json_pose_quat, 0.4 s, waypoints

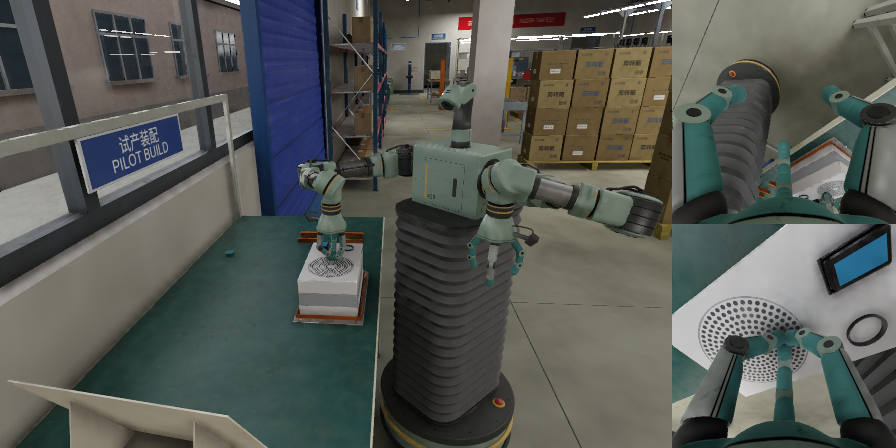R 478 -118 963, 1 0 -100, -97 25 -1, 0, tips 0 -7 144, 6 4 144, -6 4 144. L 325 347 1044, 0 -1 -100, 89 46 0, 93, tips 0 55 146, 47 -27 146, -47 -27 146. Base. Camera 1186 857 1545, -56 -75 -36, -79 61 -3
{"right": {"position": [0.478, -0.118, 0.963], "rotation": [0.004, -0.613, 0.790, -0.003], "gripper": 0.000, "thumb": [0.000, -0.007, 0.144], "index": [0.006, 0.004, 0.144], "middle": [-0.006, 0.004, 0.144]}, "left": {"position": [0.325, 0.347, 1.044], "rotation": [0.003, 0.520, 0.854, -0.002], "gripper": 0.093, "thumb": [0.000, 0.055, 0.146], "index": [0.047, -0.027, 0.146], "middle": [-0.047, -0.027, 0.146]}, "base": [0.000, 0.000, 0.000]}

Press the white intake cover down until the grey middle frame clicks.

{"right": {"position": [0.462, -0.151, 0.984], "rotation": [-0.002, -0.615, 0.789, 0.010], "gripper": 0.010, "thumb": [0.000, -0.019, 0.146], "index": [0.015, 0.008, 0.145], "middle": [-0.015, 0.009, 0.146]}, "left": {"position": [0.326, 0.347, 1.044], "rotation": [0.002, 0.520, 0.854, -0.002], "gripper": 0.094, "thumb": [0.000, 0.054, 0.147], "middle": [-0.048, -0.027, 0.146]}}
